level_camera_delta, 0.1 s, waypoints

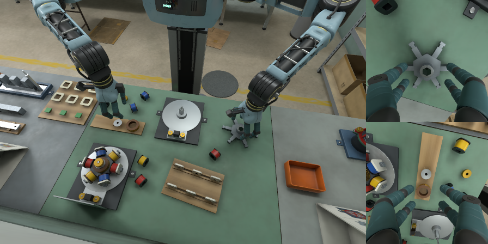R -238 532 389, 0 100 0, 0 0 100, 48, tips 19 -32 131, 19 32 131, -19 32 131, -19 -32 131. L 231 598 353, 0 100 0, -22 0 98, 73, tips 19 45 131, 19 -45 131, -19 -45 131, -19 45 131. Base. Camera 647, 0 85 53, 100 0 0

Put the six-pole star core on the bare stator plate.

R500500500500500500501t500500500i500500500m500500500r500500500 L501523500500501500499t500500500i500500500m500500499r500500500 B500500500
